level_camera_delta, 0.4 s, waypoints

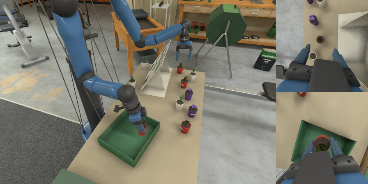R 5 636 482, 28 96 0, -2 0 -100, 52. L 313 555 996, 3 93 -37, -85 21 48, 78. Base. Camera 1573, -2 65 76, 100 3 0

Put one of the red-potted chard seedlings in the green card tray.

R493499489500501500498 L516530574512529496500 B500500500
